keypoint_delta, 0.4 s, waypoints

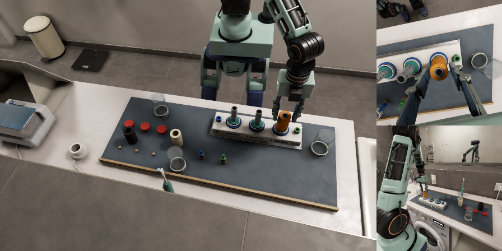R 257 771 572, 1 100 -1, 98 -1 -18, 50. Base. Camera 914, -8 81 58, 100 9 0

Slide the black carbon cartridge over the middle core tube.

R449462501495501501505501499 B500500500
